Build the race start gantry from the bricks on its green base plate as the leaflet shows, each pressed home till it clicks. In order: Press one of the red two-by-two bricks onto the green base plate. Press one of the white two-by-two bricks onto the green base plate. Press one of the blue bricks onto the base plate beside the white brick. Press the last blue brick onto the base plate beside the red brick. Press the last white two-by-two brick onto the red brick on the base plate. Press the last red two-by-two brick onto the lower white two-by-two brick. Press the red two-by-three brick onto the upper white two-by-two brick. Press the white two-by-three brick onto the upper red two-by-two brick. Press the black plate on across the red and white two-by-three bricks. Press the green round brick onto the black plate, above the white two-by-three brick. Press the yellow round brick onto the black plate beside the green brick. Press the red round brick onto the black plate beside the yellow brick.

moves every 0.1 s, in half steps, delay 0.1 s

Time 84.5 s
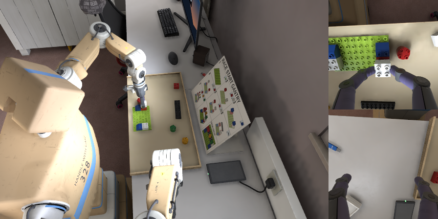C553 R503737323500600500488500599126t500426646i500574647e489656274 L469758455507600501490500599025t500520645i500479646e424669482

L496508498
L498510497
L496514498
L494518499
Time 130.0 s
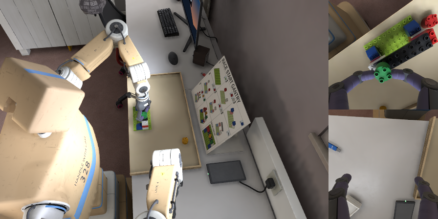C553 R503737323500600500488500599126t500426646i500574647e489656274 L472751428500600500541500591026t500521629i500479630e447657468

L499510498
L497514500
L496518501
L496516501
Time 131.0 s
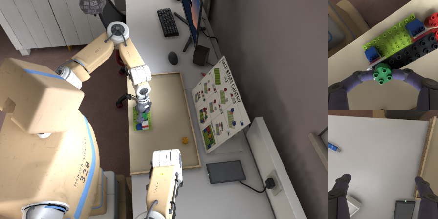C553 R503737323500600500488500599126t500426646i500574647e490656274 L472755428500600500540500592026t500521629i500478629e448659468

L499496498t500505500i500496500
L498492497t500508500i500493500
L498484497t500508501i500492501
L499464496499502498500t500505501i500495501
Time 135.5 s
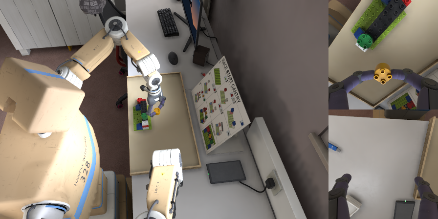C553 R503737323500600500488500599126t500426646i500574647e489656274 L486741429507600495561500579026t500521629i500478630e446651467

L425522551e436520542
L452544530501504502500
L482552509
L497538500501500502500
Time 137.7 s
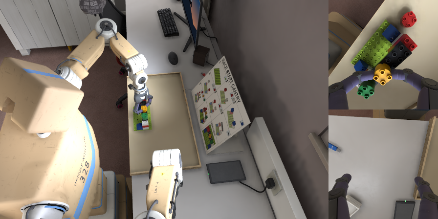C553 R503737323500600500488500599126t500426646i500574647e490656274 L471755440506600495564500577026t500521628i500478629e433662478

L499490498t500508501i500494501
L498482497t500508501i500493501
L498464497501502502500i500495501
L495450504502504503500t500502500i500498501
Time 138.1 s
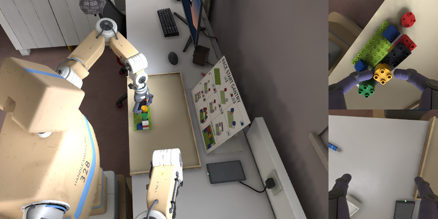C553 R503737323500600500488500599126t500426646i500574647e490656274 L471753440505600495564500577039t500528630i500472630e433661478

L487462535505508506500
L477490568506510505500
L473520582506510505500
L473542582508510507500
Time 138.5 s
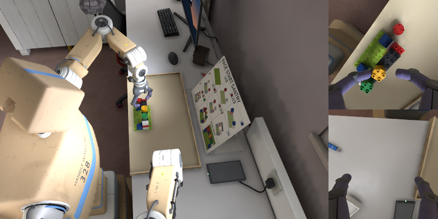C553 R503737323500600500488500599126t500426646i500574647e490656274 L469747448502600498567500574044t500530630i500470631e428659480

L475556578508512507500
L476562570508512507500
L481558548508510507500
L490550523508508504500
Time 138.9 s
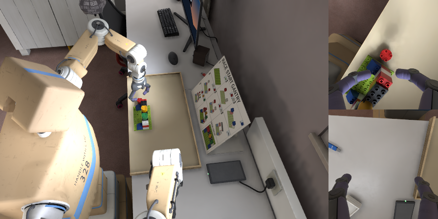C553 R503737323500600500488500599126t500426646i500574647e490656274 L464758464497600502573501568043t500530630i500470631e422665482

L496530505
hold
hold
hold
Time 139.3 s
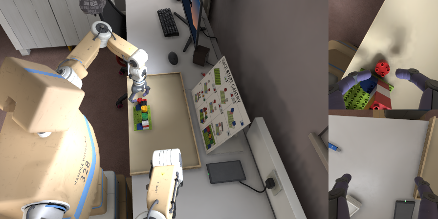C553 R503737323500600500488500599126t500426646i500574647e490656274 L463766468495600505575500566043t500530630i500470631e424668482

L499510498t500499500i500501500
Re500502503 L496524498t500492500i500506500e506522498
L496526498t500487500i500512500
L499518498i500512500
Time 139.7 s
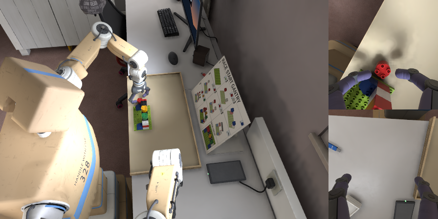C553 R503737323500600500488500599126t500426646i500574647e489656274 L463768468495600505575500566043t500530630i500471631e425670482

L500508497t500499499i500506498
Lt500495496i500514492
Lt500488492i500523485
L499496498t500486492i500522486
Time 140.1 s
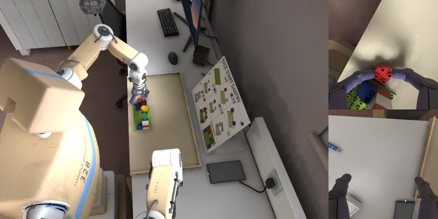C553 R503737323500600500488500599126t500426646i500574647e489656274 L462771468495600505575500566027t500522629i500478630e425671482

L499488498t500483492i500524487
L499478498
L498460497
L498440497i500525486
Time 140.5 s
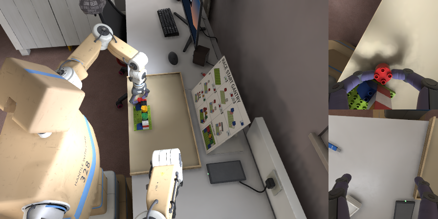C553 R503737323500600500488500599126t500426646i500574647e489656274 L463770468496600505575500566026t500521629i500478630e425671482

L499418493500494500500
L506406485500488500500e499462498
L516408462500484503500e526450488
L527422441500484503500e549438475
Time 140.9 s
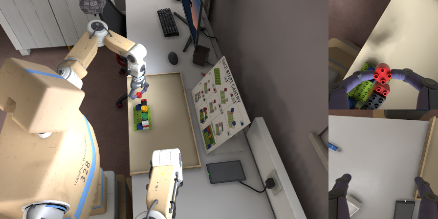C553 R503737323500600500488500599126t500426646i500574647e489656274 L463757467496600505574499568026t500521629i500478630e421666483

L530450431501484502500e559450469
L529478437501486502500e558460467
L518514458e546486477
L503538485498496501500e525512490
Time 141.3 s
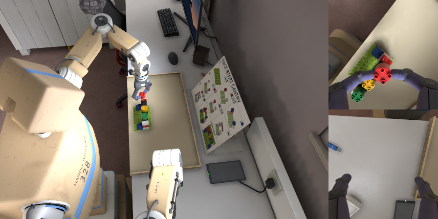C553 R503737323500600500488500599126t500426646i500574647e489656274 L469744454495600505565499576026t500521629i500478630e432655477

L498534497e512516499
L499518498499500498500
hold
L498498497
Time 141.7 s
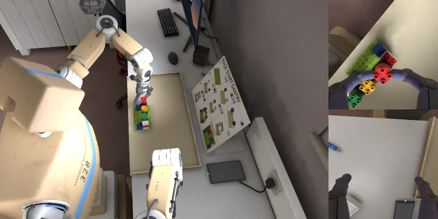C553 R503737324500600500488500599126t500426646i500574647e489656274 L470750452494600504563500578026t500521629i500478630e435657476

hold
hold
L497502500
L498508501
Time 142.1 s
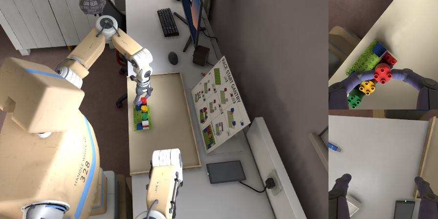C553 R503737323500600500488500599126t500426646i500574647e489656274 L470751452495600504564500577026t500521629i500478630e435657476

L498510501500502500500
L499510498
L496514498
L496518498
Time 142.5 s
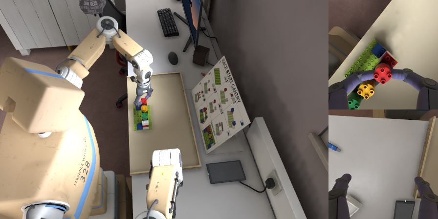C553 R503737323500600500488500599126t500426646i500574647e489656274 L470753453494600504564500577026t500520629i500478630e435658476

L494516499
hold
hold
L497506500t500492497i500514495
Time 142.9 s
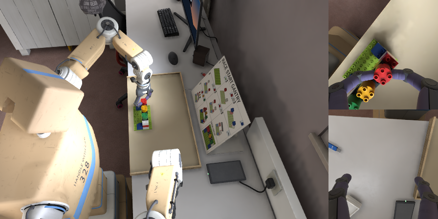C553 R503737323500600500488500599126t500426646i500574647e489656274 L470755453495600504564500577026t500521629i500478629e435659476

L497502500t500500501i500501500
L499498498t500502500i500499500
L499496498t500505501i500496501
L498490497t500508500i500493500
L498484497t500503500i500498500
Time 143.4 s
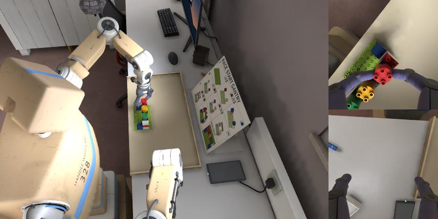C553 R503737324500600500488500599126t500426646i500574647e489656274 L470755453494600504564500577032t500524629i500476630e435659476

L498468497t500508503i500491505
L497454500t500507505
L497450510499500498500t500507504i500493504
L496456524498500497500
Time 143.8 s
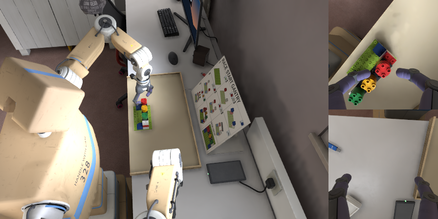C553 R503737323500600500488500599126t500426646i500574647e489656274 L470748453495600504564500577049t500533633i500467634e434657476

L493460546496500495500
L492464565496500495500
L490474566496500495500
L490484559496500495500e463502511
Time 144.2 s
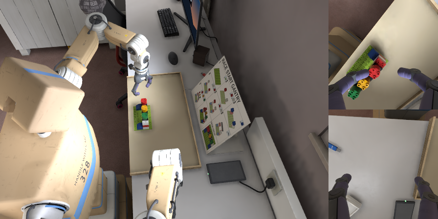C553 R503737323500600500488500599126t500426646i500574647e489656274 L469740464498600501564500577053t500535634i500465634e424656480

L493492533e481498505
L497494510
L499496498
hold
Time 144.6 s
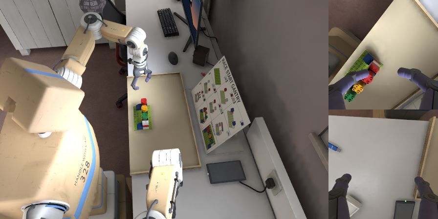C553 R503737323500600500488500599126t500426646i500574647e489656274 L468739470500600499564501577053t500535634i500465634e418657482

hold
hold
hold
hold
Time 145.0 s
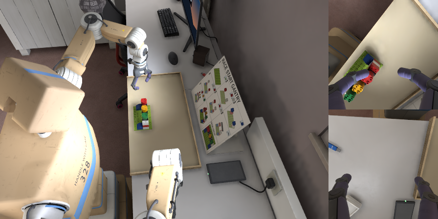C553 R503737323500600500488500599126t500426646i500574647e489656274 L468739470500600500564500577053t500535634i500465634e419657482

hold
hold
hold
hold
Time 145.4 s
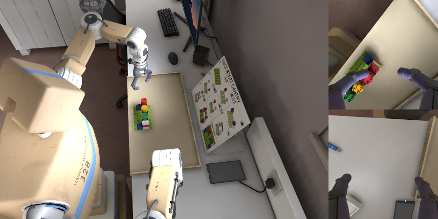C553 R503737323500600500488500599126t500426646i500574647e489656274 L468739470500600500564500577053t500535634i500465634e419657482

done
